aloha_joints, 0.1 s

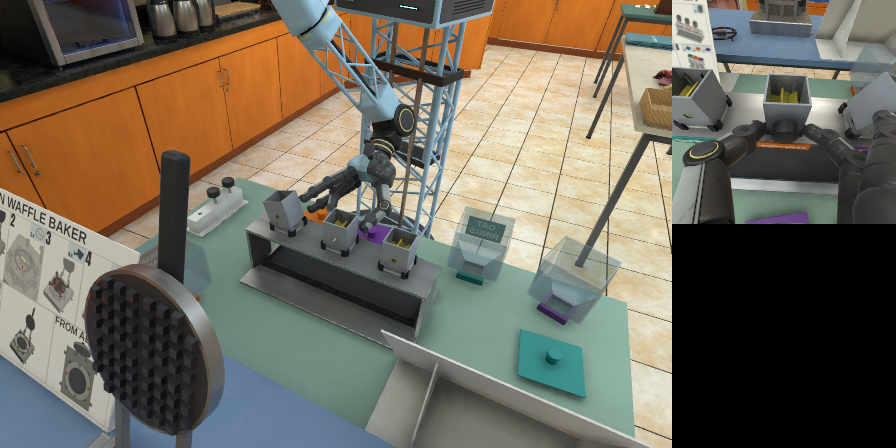R joints -6 86 29 124 9 -87 61, 561 319 181, 81 24 -54, 29 -96 0, 51, tips 0 -37 176, 30 116 164, 0 37 178, -30 117 164. Torso joints 782. Camera 1123 800 732, -58 -54 -61, -69 72 2
[-0.112, 1.502, 0.511, 2.165, 0.160, -1.527, 1.058, 0.33, 0.000, -0.037, 0.176, 0.030, 0.116, 0.164, 0.000, 0.037, 0.178, -0.030, 0.117, 0.164, 0.782]

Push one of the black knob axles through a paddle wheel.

[-0.111, 1.504, 0.510, 2.170, 0.157, -1.532, 1.060, 0.32, 0.000, -0.038, 0.176, 0.030, 0.127, 0.155, 0.000, 0.036, 0.178, -0.030, 0.123, 0.159, 0.782]
